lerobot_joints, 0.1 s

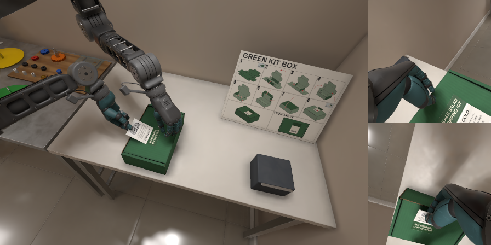R joints -17 7 -63 105 138 80 82, 255 13 916, 90 -22 -37, -33 18 -93, 0, tips 15 45 122, 16 63 124, 7 43 73, -10 40 65. L joints -9 13 -34 111 2 -60 11, 384 24 927, -3 -6 -100, -89 45 0, 7, tips 15 -36 124, 21 -57 125, 4 -58 126, -13 -58 122. Torso joints 554. Base. Camera 501 -321 1455, -9 60 -79, 97 24 7
{"right_j1.pos": -16.9, "right_j2.pos": 7.4, "right_j3.pos": -62.7, "right_j4.pos": 105.1, "right_j5.pos": 138.4, "right_j6.pos": 80.0, "right_j7.pos": 82.1, "right_grip.pos": 0, "right_thumb_x.pos": 15.3, "right_thumb_y.pos": 44.6, "right_thumb_z.pos": 122.4, "right_index_x.pos": 15.5, "right_index_y.pos": 62.7, "right_index_z.pos": 124.4, "right_middle_x.pos": 6.7, "right_middle_y.pos": 43.3, "right_middle_z.pos": 72.9, "right_ring_x.pos": -9.7, "right_ring_y.pos": 40.2, "right_ring_z.pos": 65.0, "left_j1.pos": -8.5, "left_j2.pos": 12.5, "left_j3.pos": -34.0, "left_j4.pos": 111.4, "left_j5.pos": 2.2, "left_j6.pos": -60.2, "left_j7.pos": 11.4, "left_grip.pos": 7, "left_thumb_x.pos": 15.3, "left_thumb_y.pos": -35.9, "left_thumb_z.pos": 124.3, "left_index_x.pos": 21.4, "left_index_y.pos": -57.2, "left_index_z.pos": 125.3, "left_middle_x.pos": 3.8, "left_middle_y.pos": -58.0, "left_middle_z.pos": 125.6, "left_ring_x.pos": -12.6, "left_ring_y.pos": -58.2, "left_ring_z.pos": 122.0, "t1.pos": 553.7, "forward.pos": 0.0, "left.pos": 0.0, "turn_left.pos": 0.0}

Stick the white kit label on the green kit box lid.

{"right_j1.pos": -16.9, "right_j2.pos": 7.0, "right_j3.pos": -62.5, "right_j4.pos": 106.9, "right_j5.pos": 138.5, "right_j6.pos": 81.5, "right_j7.pos": 80.5, "right_grip.pos": 1, "right_thumb_x.pos": 16.2, "right_thumb_y.pos": 53.0, "right_thumb_z.pos": 119.5, "right_index_x.pos": 16.4, "right_index_y.pos": 53.2, "right_index_z.pos": 122.2, "right_middle_x.pos": 6.7, "right_middle_y.pos": 43.3, "right_middle_z.pos": 69.9, "right_ring_x.pos": -9.7, "right_ring_y.pos": 40.2, "right_ring_z.pos": 62.0, "left_j1.pos": -8.6, "left_j2.pos": 12.5, "left_j3.pos": -34.0, "left_j4.pos": 111.4, "left_j5.pos": 2.2, "left_j6.pos": -60.2, "left_j7.pos": 11.4, "left_grip.pos": 8, "left_thumb_x.pos": 15.2, "left_thumb_y.pos": -36.6, "left_thumb_z.pos": 124.2, "left_index_x.pos": 21.4, "left_index_y.pos": -57.4, "left_index_z.pos": 125.4, "left_middle_x.pos": 3.8, "left_middle_y.pos": -57.8, "left_middle_z.pos": 125.5, "left_ring_x.pos": -12.6, "left_ring_y.pos": -58.1, "left_ring_z.pos": 122.0, "t1.pos": 553.7, "forward.pos": 0.2, "left.pos": 0.0, "turn_left.pos": 0.0}
